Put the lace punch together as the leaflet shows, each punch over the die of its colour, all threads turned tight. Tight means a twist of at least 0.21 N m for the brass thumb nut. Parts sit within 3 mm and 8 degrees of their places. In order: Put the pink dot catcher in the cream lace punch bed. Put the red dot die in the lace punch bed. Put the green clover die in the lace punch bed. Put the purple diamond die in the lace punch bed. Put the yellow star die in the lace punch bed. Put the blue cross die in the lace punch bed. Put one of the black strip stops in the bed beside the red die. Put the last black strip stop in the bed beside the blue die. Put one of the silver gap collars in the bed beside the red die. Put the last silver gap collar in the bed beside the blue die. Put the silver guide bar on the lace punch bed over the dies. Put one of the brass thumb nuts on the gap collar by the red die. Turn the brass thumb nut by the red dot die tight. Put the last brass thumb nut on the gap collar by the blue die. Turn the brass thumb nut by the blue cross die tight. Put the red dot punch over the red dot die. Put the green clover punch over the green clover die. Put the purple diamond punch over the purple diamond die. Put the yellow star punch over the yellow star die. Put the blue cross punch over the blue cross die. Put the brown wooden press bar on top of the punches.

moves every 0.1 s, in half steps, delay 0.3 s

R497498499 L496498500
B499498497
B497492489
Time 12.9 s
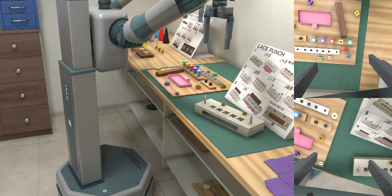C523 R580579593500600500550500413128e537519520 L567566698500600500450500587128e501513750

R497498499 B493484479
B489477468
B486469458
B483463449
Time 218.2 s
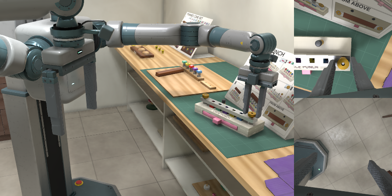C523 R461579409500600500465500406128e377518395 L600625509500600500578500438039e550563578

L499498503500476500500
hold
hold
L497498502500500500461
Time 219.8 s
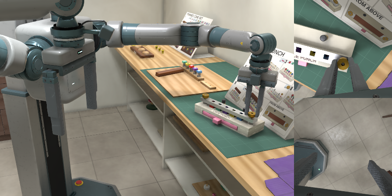C523 R461579409500600500465500406128e377518395 L600625509500600501581500442027e550563578

L497498502501632502500
L497498502501632502500
L497498502501632502500
L496498505501630502500
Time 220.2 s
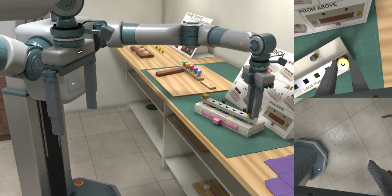C523 R461579409500600500465500406128e377518395 L600625509501600501516501401027e550563578

L496498505501630502500
L496498505501630502500
L496498505501630502500
L496498505501630502500
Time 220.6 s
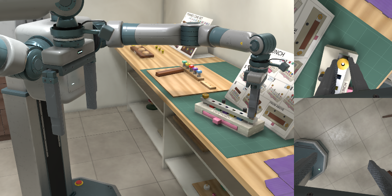C523 R461579409500600500465500406128e377518395 L600625509501600500441501419027e550563578

L498498504501630502500
L498498504501630502500
L498498504503630501500
L498498504501630502500
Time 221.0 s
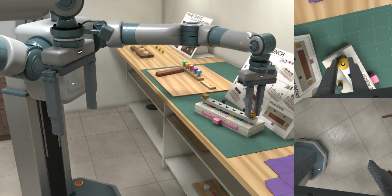C523 R461579409500600500465500406128e377518395 L600626509501600500401500484027e550563578

L498498504501630502500
L499498506500630500500
L499498506501630502500
L499498506501630502500
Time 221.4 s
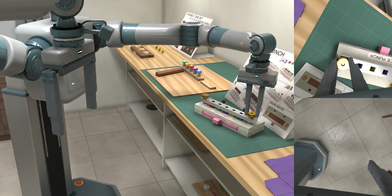C523 R461579409500600500465500406128e377518395 L600626509500600500419500559027e550563578

L498498504501630502500
L499498503500630500500
L499498503500630500500
L499498503500630500500
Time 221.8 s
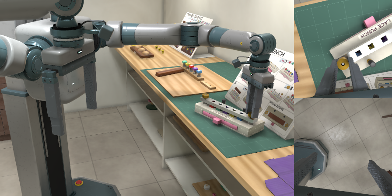C523 R461579409500600500465500406128e377518395 L600626509500600500484500599027e550563578

L499498503500602500500
L499498503500560500500
hold
hold
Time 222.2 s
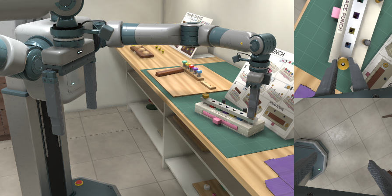C523 R461579409500600500465500406128e377518395 L600626509500600500558500581027e550563578

hold
L499498503502500499512
hold
hold
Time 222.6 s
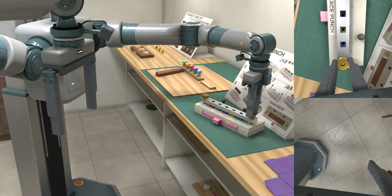C523 R461579409500600500465500406128e377518395 L600626509500600500571500570027e550563578

hold
hold
L497498502500472500500
L497498502500430500500
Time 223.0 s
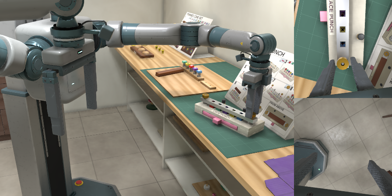C523 R461580409500600500465500406128e377518395 L600626509500600501572499570039e550563578

L497498502500394500500
L499498503499376498500
L499498503499372498500
L499500503499370498500
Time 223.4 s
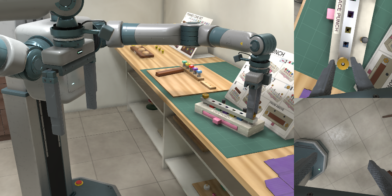C523 R461579409500600500465500406128e377518395 L600626509500600501553499585039e549563577

L498500504499370498500
L498498504499370498500
L498498504499370498500
L498498501497370499500
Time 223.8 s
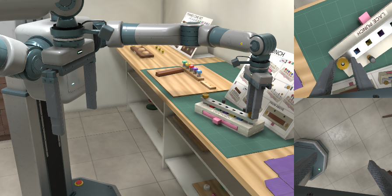C523 R461579409500600500465500406128e377518395 L600626509500600501479499598039e549563578

L498498501498370501500
L499498503498370501500
L498498504500370500500
L498498504499370498500
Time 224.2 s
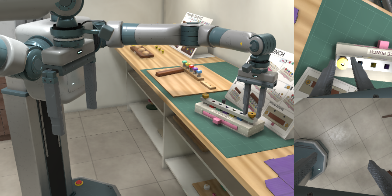C523 R461579409500600500465500406128e377518395 L600626509500600501416500554039e550563578

L498498504499370498500
L499498503499370498500
L498498501500370500500
L498498501500370500500
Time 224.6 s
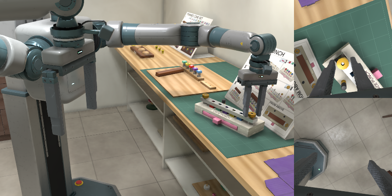C523 R461579409500600500465500406128e377518395 L600626509500600500402500478039e550563578

L498498501500370500500
L498498504500370500500
L498498504500370500500
L498498504500372500500
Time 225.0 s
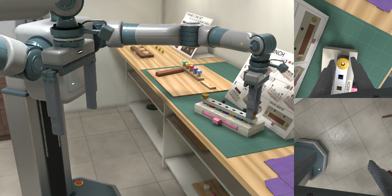C523 R461579409500600500465500406128e377518395 L600626509500600500446500416039e550563578

L499498503501372497500
L499498503501370497500
L499498503500370500500
L497498502500370500500
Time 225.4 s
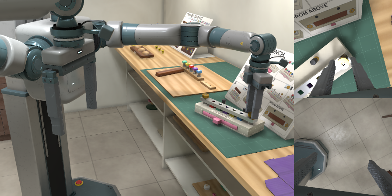C523 R461579409500600500465500406128e377518395 L600626509500600500521500402039e550563578

L497498502500370500500
L498498501500370500500
L499498503499398498500
L499498503500440500500
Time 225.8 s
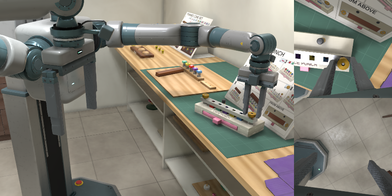C523 R461579409500600500465500406128e377518395 L600626509500600501584500446039e550563578

L498498504500476500500
hold
hold
L499498503500500500461
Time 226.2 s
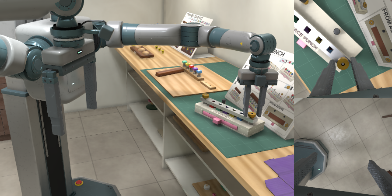C523 R461579409500600500465500406128e377518395 L600626509500600501600500498039e550563578

hold
hold
hold
hold
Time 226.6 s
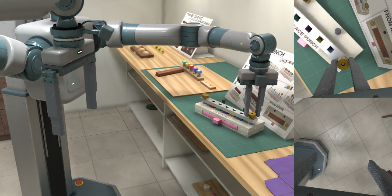C523 R461579409500600500465500406128e377518395 L600626509500600501600500499027e550563578

L497498502500528500500
L497498502500570500500
L497498502500608500500
L497498502500624500500
L497498502500628500500
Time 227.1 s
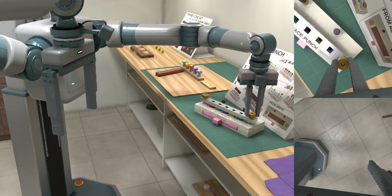C523 R461579409500600500465500406128e377518395 L600626509500600501600500491027e550563578

L497498502500630500500
L497498502501630502500
L497498502501630502500
L497498502501630502500
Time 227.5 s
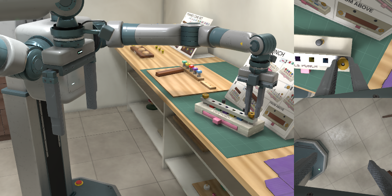C523 R461579409500600500465500406128e377518395 L600626509500600501568500427027e550563578

L497498502501630502500
L496498505501630502500
L496498505501630502500
L496498505501630502500
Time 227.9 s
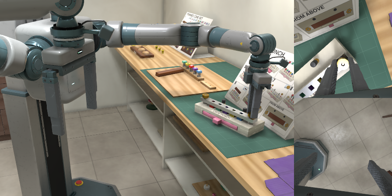C523 R461579409500600500465500406128e377518395 L600626509501600500496500400027e550563578

L496498505501630502500
L496498505501630502500
L496498505503630501500
L498498504503630501500
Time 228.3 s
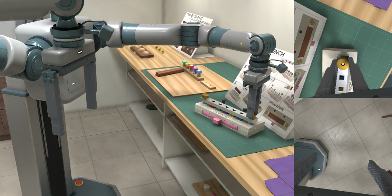C523 R461580409500600500465500406128e377518395 L600626509501600500427500432027e550563578

L498498504503630501500
L498498504501630502500
L499498506501630502500
L499498506501630502500
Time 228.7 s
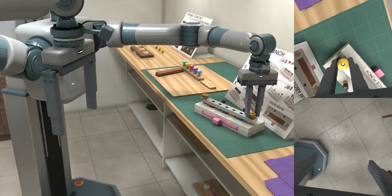C523 R461579409500600500465500406128e377518395 L600626509500600500400500504027e550563578

L499498506501630502500
L499498506501630502500
L499498506501630502500
L498498504500630500500
